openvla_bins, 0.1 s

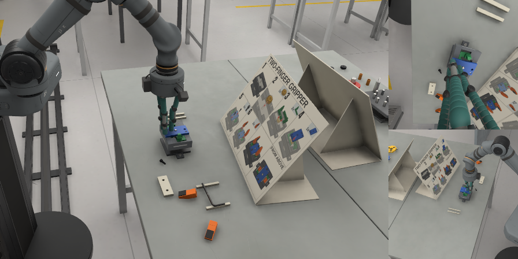R -88 -5 1222, -5 82 57, 23 -55 81, 16. Base. Camera 777, 6 -82 -57

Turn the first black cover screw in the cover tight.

128 128 128 126 162 151 0 128 128 128
